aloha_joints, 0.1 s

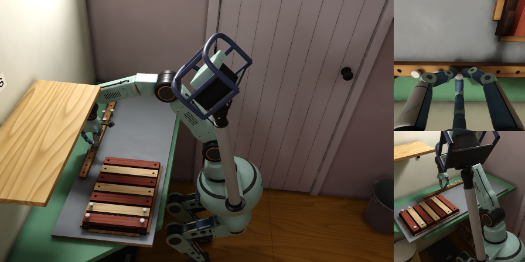R joints 5 16 81 1 68 -60, 534 -41 59, 0 0 -100, 58 81 0, 11, tips 0 -13 147, 11 7 147, -13 7 146. Torso joints 56. Base. Camera 182 1256 1262, -7 -76 -65, -100 3 6
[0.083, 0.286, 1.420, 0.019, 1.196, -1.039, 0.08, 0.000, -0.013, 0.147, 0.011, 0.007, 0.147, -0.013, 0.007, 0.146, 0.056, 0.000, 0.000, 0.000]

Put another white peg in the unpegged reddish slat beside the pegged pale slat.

[0.084, 0.278, 1.387, 0.019, 1.236, -1.040, 0.00, 0.000, -0.003, 0.142, -0.002, -0.001, 0.139, -0.001, 0.001, 0.139, 0.056, 0.000, 0.000, 0.000]
